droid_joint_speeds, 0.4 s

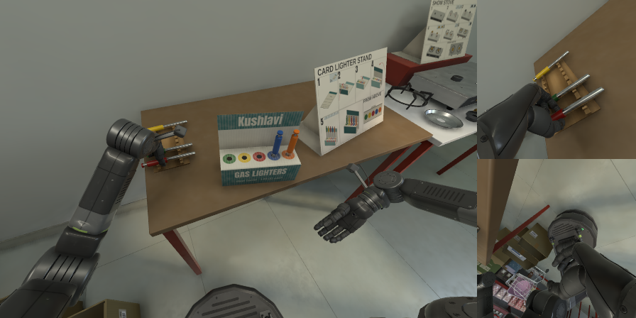R joints 36 86 -66 97 143 -73 54, 277 -314 -22, -29 95 8, 4 10 -99, 29, tips 15 25 125, 21 69 126, 4 69 125, -13 69 121, -27 72 109. L joints 49 15 -32 101 12 -98 41, 580 133 29, 3 -3 -100, -99 -16 -2, 6, tips 15 -31 124, 16 -60 125, 6 -44 72, -10 -40 64, -21 -39 58. Torso joints 207. Base. Camera 138 -20 490, 64 -16 -75, -21 -98 3

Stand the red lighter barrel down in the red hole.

[0.00, 0.00, 0.00, 0.00, 0.00, 0.00, 0.00, 0.69, 0.000, 0.000, 0.000, 0.000, 0.000, 0.000, 0.000, 0.000, 0.000, 0.000, 0.000, 0.000, 0.000, 0.000, 0.000, 0.13, 0.00, 0.00, 0.10, 0.03, -0.14, -0.07, 1.00, 0.000, 0.000, 0.000, 0.000, 0.000, 0.000, 0.000, -0.001, -0.009, 0.000, 0.000, -0.004, -0.001, 0.000, -0.007, 0.000, 0.000, 0.000, 0.000]
